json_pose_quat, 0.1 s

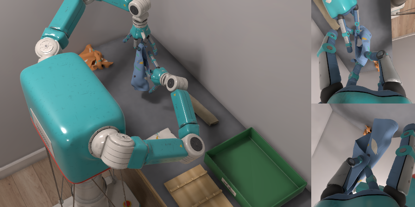R 428 127 224, -6 92 -39, -97 4 23, 0, tips 0 -7 125, 95 0 109, 0 5 127, -92 0 113. L 411 167 350, 0 -1 -100, -89 -45 0, 0, tips 0 11 121, 75 0 121, 0 1 123, -83 0 119. Base. Camera -270 -937 1484, 37 53 -76, 83 -55 2
{"right": {"position": [0.428, 0.127, 0.224], "rotation": [0.323, -0.530, 0.644, 0.448], "gripper": 0.000, "thumb": [0.000, -0.007, 0.125], "index": [0.095, 0.000, 0.109], "middle": [0.000, 0.005, 0.127], "ring": [-0.092, 0.000, 0.113]}, "left": {"position": [0.411, 0.167, 0.350], "rotation": [0.003, 0.853, -0.522, 0.003], "gripper": 0.000, "thumb": [0.000, 0.011, 0.121], "index": [0.075, 0.000, 0.121], "middle": [0.000, 0.001, 0.123], "ring": [-0.083, 0.000, 0.119]}, "base": [0.000, 0.000, 0.000]}

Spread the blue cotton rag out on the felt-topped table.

{"right": {"thumb": [0.000, 0.016, 0.111], "index": [0.090, 0.000, 0.113], "middle": [0.000, -0.029, 0.105], "ring": [-0.088, 0.000, 0.116]}, "left": {"thumb": [0.000, -0.007, 0.109], "index": [0.075, 0.000, 0.122], "middle": [0.000, 0.030, 0.097], "ring": [-0.085, 0.000, 0.118]}}
